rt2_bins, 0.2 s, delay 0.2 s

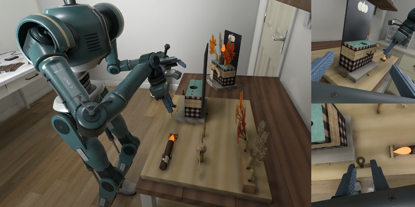R 435 -75 113, 34 5 -94, 11 -99 -2, 28. L 388 243 164, 58 -82 1, -82 -58 -1, 110. Base. Camera 594 -761 545, -27 82 -50, 96 27 -7

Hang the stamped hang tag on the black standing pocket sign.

0 129 160 136 127 125 119 196 128 128 128 128 128 128 0 128 128 128
